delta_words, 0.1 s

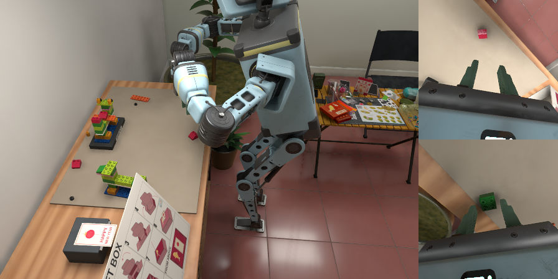R -133 916 1391, -1 100 0, -48 0 -88, 47. L -80 760 1002, 0 100 0, 39 0 -92, 40. Base. Camera 963, 1 68 73, 100 -1 0

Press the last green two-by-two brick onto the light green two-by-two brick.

R down 12 tipaway 0 L right 0 close 1
